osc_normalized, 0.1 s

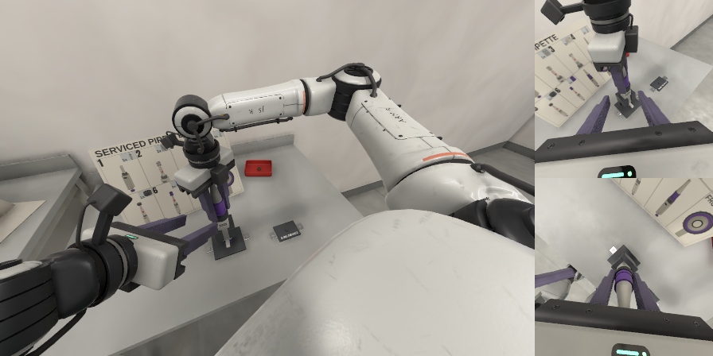R 444 -172 170, 0 0 -100, 29 -96 0, 41. L 399 -98 224, 40 -65 -64, -85 -52 -1, 66. Base. Head -43 41. Camera 132 -58 553, 55 -52 -66, -68 -73 0

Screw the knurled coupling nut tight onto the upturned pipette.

[0.000, 0.000, 0.000, 0.000, 0.000, -0.319, 0.98, 0.000, 0.000, 0.000, 0.000, 0.000, 0.000, -0.03, 0.000, 0.000, 0.000, 0.000, 0.000]
